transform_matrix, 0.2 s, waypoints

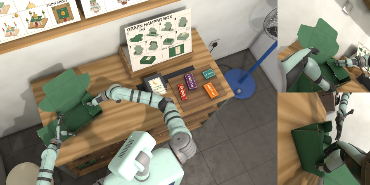R 597 31 72, 62 25 -75, -29 95 8, 29, tips 14 18 104, 16 62 106, 3 57 104. L 497 192 111, 11 -97 -20, -99 -10 -3, 81, tips 13 31 89, 17 -110 89, 3 -112 90. Base. Camera -23 136 1604, 32 -23 -92, -46 -88 6
right matrix: -0.732 -0.292 0.616 0.597 -0.171 0.953 0.249 0.031 -0.660 0.078 -0.748 0.072; gripper: 0.029; thumb: 0.014 0.018 0.104; index: 0.016 0.062 0.106; middle: 0.003 0.057 0.104
left matrix: -0.005 -0.994 0.106 0.497 -0.202 -0.103 -0.974 0.192 0.979 -0.026 -0.201 0.111; gripper: 0.081; thumb: 0.013 0.031 0.089; index: 0.017 -0.110 0.089; middle: 0.003 -0.112 0.090
base: 0.000 0.000 0.000

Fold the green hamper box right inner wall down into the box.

right matrix: -0.741 -0.223 0.634 0.574 -0.129 0.973 0.192 0.014 -0.659 0.061 -0.749 0.066; gripper: 0.013; thumb: 0.013 0.024 0.103; index: 0.017 0.054 0.104; middle: 0.004 0.056 0.104
left matrix: 0.113 -0.992 0.049 0.505 -0.189 -0.070 -0.979 0.191 0.975 0.102 -0.196 0.123; thumb: 0.013 0.030 0.090; middle: 0.003 -0.111 0.090
